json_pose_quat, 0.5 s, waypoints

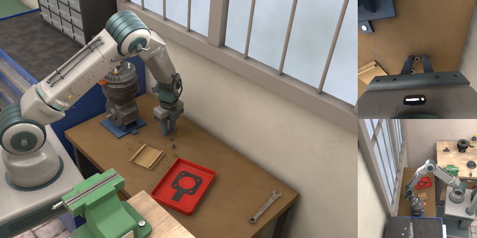R 569 61 13, 0 1 -100, 99 12 0, 26. Base. Camera -38 -881 943, 45 65 -61, 83 -56 2
{"arm": {"position": [0.569, 0.061, 0.013], "rotation": [0.004, -0.663, -0.749, -0.003], "gripper": 0.026}, "base": [0.000, 0.000, 0.000]}

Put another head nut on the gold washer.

{"arm": {"position": [0.569, 0.062, 0.022], "gripper": 0.000}}
